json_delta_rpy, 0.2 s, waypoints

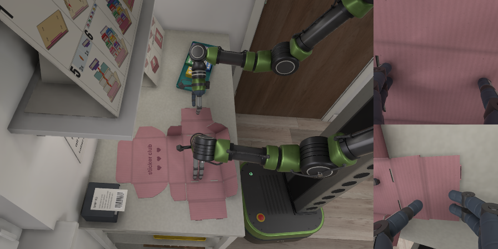R 542 -218 855, -1 26 -97, 0 -97 -26, 39, tips 0 -29 145, 12 28 147, -12 28 146. L 567 20 816, 0 1 -100, 0 -100 -1, 126, tips 0 75 145, 12 -74 146, -12 -74 146. Base. Camera 712 508 1823, -10 -55 -83, -99 8 7

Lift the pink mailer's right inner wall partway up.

{"right": {"position": {"x": -0.5, "y": -22.6, "z": -5.3}, "rotation": {"roll": 3.1, "pitch": -0.8, "yaw": -0.3}, "thumb": {"thumb_x": 0.0, "thumb_y": 0.2, "thumb_z": -0.1}, "index": {"index_x": 0.0, "index_y": 0.1, "index_z": -0.1}, "middle": {"middle_x": 0.0, "middle_y": 0.1, "middle_z": -0.1}}, "left": {"position": {"x": -2.1, "y": 1.5, "z": -17.2}, "rotation": {"roll": 1.5, "pitch": 0.3, "yaw": 0.1}, "grip": 0.93, "thumb": {"thumb_x": 0.0, "thumb_y": -6.9, "thumb_z": 2.9}, "index": {"index_x": 0.0, "index_y": 5.0, "index_z": 2.0}, "middle": {"middle_x": 0.0, "middle_y": 8.1, "middle_z": 3.0}}, "base": {"forward": 0.0, "left": -0.1, "turn_left": 0.0}}
